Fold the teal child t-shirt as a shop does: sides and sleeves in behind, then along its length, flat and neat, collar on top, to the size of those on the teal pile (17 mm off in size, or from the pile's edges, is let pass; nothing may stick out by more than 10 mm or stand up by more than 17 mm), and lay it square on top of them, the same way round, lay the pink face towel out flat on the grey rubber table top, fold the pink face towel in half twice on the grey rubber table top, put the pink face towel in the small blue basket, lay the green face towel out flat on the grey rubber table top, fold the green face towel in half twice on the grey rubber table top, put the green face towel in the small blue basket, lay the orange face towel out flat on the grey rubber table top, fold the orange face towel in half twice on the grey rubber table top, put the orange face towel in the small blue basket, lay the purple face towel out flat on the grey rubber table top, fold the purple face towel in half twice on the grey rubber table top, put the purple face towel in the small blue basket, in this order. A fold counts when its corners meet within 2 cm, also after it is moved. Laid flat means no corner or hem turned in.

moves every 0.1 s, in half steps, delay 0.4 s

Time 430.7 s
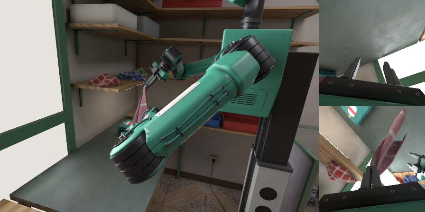C517 R490545493439579510554551433003e546530573 L469608446437574522433462436059e495558342

R487496480525482506500 L511498481503512508500
R488498481525480506500 L511498481505512506500
R488496481525480506500 L508496481504512505500
R488496481525482506500 L509496483504512505500
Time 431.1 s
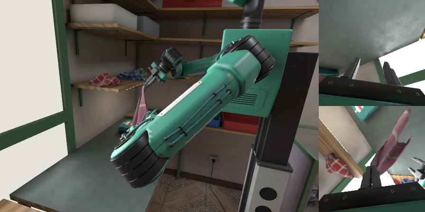C517 R488545491436576514558559444003e542527570 L470608443436572526431462439059e497556336

R486498483525482506500 L511496481505512506500
R485498481526482505500 L511498481505512506500
R487496480526482505500 L511498481505510506500
R490496480525480506500 L511498481505510506500
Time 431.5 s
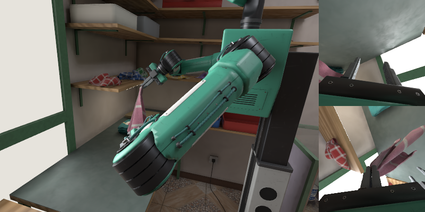C517 R484544486430569519562572468003e537522566 L471607439436568535427460444059e500553329

R488496481525480506500 L511496481503512508500
R488498481525482506500 L511496481502512506500
R488498481525482506500 L511498481504512505500
R487496480525480506500 L509498483505512506500
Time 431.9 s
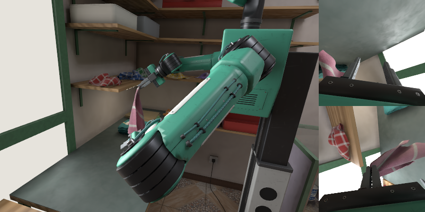C517 R481544482425563521562577488003e532518562 L473607435436565542425459449059e504550321

R487496480525480506500 L511498481505512506500
R488498481525482506500e486472483 L511498481505510506500
R488496481525482506500e486466483 L512496483503510508500
R490496480526482505500e486468483 L511496481503512508500
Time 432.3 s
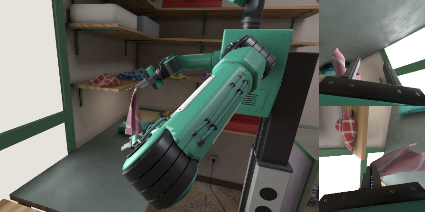C517 R477544477419554522558580515003e528513558 L475607430437560550422456455059e508546315

R488496479526482505500 L512498483504512505500
R487498480525482506500 L511496481504512505500
R487496480525480506500 L511496481505512506500
R490498480525480506500 L511498481505512506500
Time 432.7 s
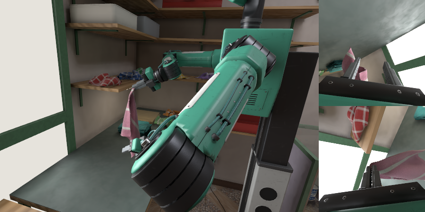C517 R474544473414547519551577538003e525506554 L477607426439555557421453460059e513542309

R490496480525482506500 L512498483504510505500
R492498483519486505500 L510498487502508506500
R495498491512490503500 L508498491501506504500
R500498497 L505498496
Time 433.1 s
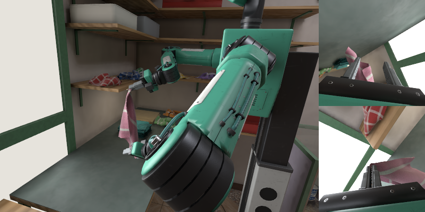C517 R471544468410541516542571557003e522501550 L478607422442551563420452465059e517538304

R503496500503498500500
hold
hold
hold
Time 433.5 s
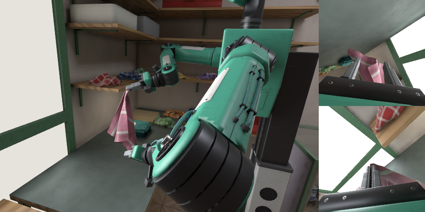C517 R468544464407535511531561573003e521497547 L480607418445547569419449470059e520535301

hold
L502498503
hold
hold
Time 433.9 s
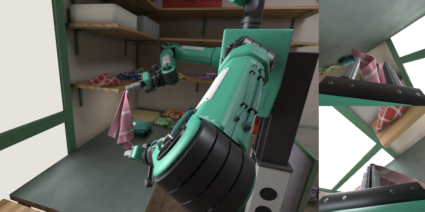C517 R468544464407534510530560574003e521496547 L480606418445547569419449470059e520535301

L501498502
hold
hold
hold
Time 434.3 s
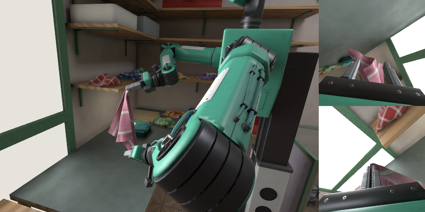C517 R468544464407534510530560574003e521496547 L480606419445547569419449470059e520535301

hold
hold
hold
hold
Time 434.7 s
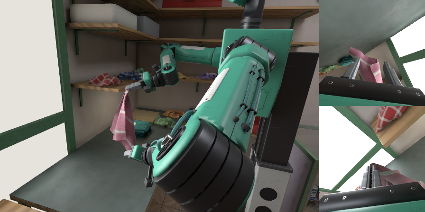C517 R468544464407534510530560574003e521496547 L480607419445547569419449470059e520535301

hold
hold
hold
hold
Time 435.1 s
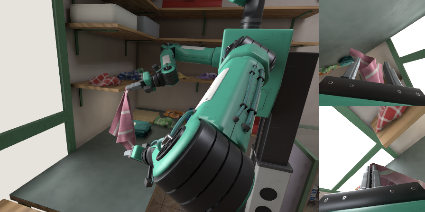C517 R468544464407534510530560574003e521496547 L480606419445547569419449470059e520535301

hold
hold
hold
hold
